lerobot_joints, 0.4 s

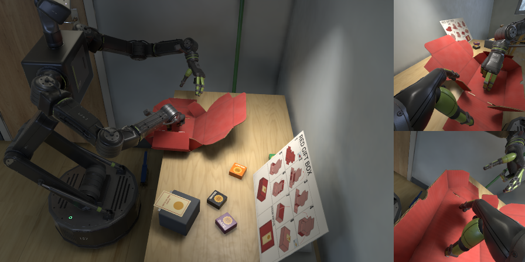R joints 69 32 -83 86 95 -51 -37, 488 -33 795, 1 3 -100, 13 99 3, 96, tips 16 -12 122, 24 106 124, 7 106 125, -10 40 66, -21 39 60. L joints 53 32 -33 71 91 -79 -15, 554 152 904, -30 -44 -84, -73 67 -9, 96, tips 15 12 123, 23 -106 124, 6 -107 126, -9 -40 66, -21 -39 60. Torso joints 367. Base. Camera 641 -1244 1888, -2 74 -67, 100 5 2
{"right_j1.pos": 68.5, "right_j2.pos": 31.6, "right_j3.pos": -83.4, "right_j4.pos": 85.8, "right_j5.pos": 94.5, "right_j6.pos": -50.6, "right_j7.pos": -37.4, "right_grip.pos": 100, "right_thumb_x.pos": 15.7, "right_thumb_y.pos": -12.2, "right_thumb_z.pos": 122.3, "right_index_x.pos": 23.6, "right_index_y.pos": 106.0, "right_index_z.pos": 124.1, "right_middle_x.pos": 6.6, "right_middle_y.pos": 106.1, "right_middle_z.pos": 125.4, "right_ring_x.pos": -9.9, "right_ring_y.pos": 40.5, "right_ring_z.pos": 66.1, "right_little_x.pos": -21.5, "right_little_y.pos": 39.2, "right_little_z.pos": 59.6, "left_j1.pos": 53.1, "left_j2.pos": 32.2, "left_j3.pos": -32.5, "left_j4.pos": 70.8, "left_j5.pos": 91.2, "left_j6.pos": -79.3, "left_j7.pos": -14.5, "left_grip.pos": 100, "left_thumb_x.pos": 14.9, "left_thumb_y.pos": 12.1, "left_thumb_z.pos": 122.8, "left_index_x.pos": 23.3, "left_index_y.pos": -106.2, "left_index_z.pos": 124.0, "left_middle_x.pos": 6.2, "left_middle_y.pos": -106.6, "left_middle_z.pos": 125.5, "left_ring_x.pos": -9.5, "left_ring_y.pos": -40.4, "left_ring_z.pos": 65.8, "left_little_x.pos": -21.4, "left_little_y.pos": -39.1, "left_little_z.pos": 59.8, "t1.pos": 366.9, "forward.pos": 0.0, "left.pos": 0.0, "turn_left.pos": 0.0}

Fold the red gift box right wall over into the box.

{"right_j1.pos": 68.2, "right_j2.pos": 30.6, "right_j3.pos": -84.6, "right_j4.pos": 84.3, "right_j5.pos": 93.8, "right_j6.pos": -51.3, "right_j7.pos": -37.2, "right_grip.pos": 92, "right_thumb_x.pos": 13.7, "right_thumb_y.pos": -8.2, "right_thumb_z.pos": 122.3, "right_index_x.pos": 23.6, "right_index_y.pos": 106.0, "right_index_z.pos": 124.1, "right_middle_x.pos": 6.1, "right_middle_y.pos": 101.0, "right_middle_z.pos": 127.9, "right_ring_x.pos": -10.0, "right_ring_y.pos": 40.3, "right_ring_z.pos": 65.9, "right_little_x.pos": -20.8, "right_little_y.pos": 39.3, "right_little_z.pos": 59.0, "left_j1.pos": 61.1, "left_j2.pos": 33.3, "left_j3.pos": -40.0, "left_j4.pos": 72.0, "left_j5.pos": 81.9, "left_j6.pos": -86.0, "left_j7.pos": -34.4, "left_grip.pos": 100, "left_thumb_x.pos": 14.9, "left_thumb_y.pos": 12.1, "left_thumb_z.pos": 122.8, "left_index_x.pos": 23.3, "left_index_y.pos": -106.0, "left_index_z.pos": 123.6, "left_middle_x.pos": 6.2, "left_middle_y.pos": -106.5, "left_middle_z.pos": 125.6, "left_ring_x.pos": -9.5, "left_ring_y.pos": -40.4, "left_ring_z.pos": 65.8, "left_little_x.pos": -21.3, "left_little_y.pos": -39.1, "left_little_z.pos": 59.9, "t1.pos": 366.4, "forward.pos": 0.0, "left.pos": 0.1, "turn_left.pos": 0.0}
